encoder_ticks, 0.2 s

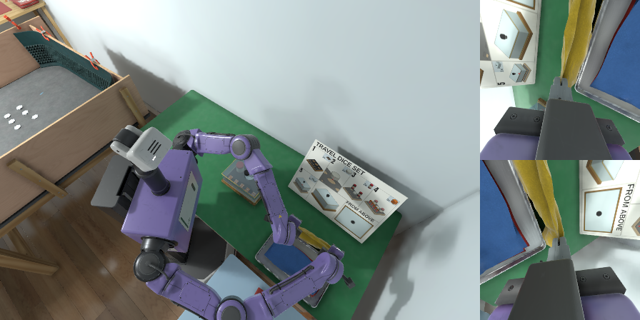R joints 82 26 100 61 -69 -72 -94, 708 -100 117, 35 42 -84, 48 69 54, 2. L joints 115 -9 53 72 -47 -99 67, 554 5 116, 29 45 -85, -48 -70 -53, 2. Torso joints 679. Base. Camera 403 -335 1146, -10 53 -84, 99 11 -4
2985,2345,3188,2737,1261,1230,983,2,3361,1946,2655,2869,1516,917,2814,2,679,0,0,2048

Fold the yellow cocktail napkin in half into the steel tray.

2990,2362,3174,2755,1268,1206,998,4,3358,1941,2664,2873,1526,930,2817,4,679,0,0,2048
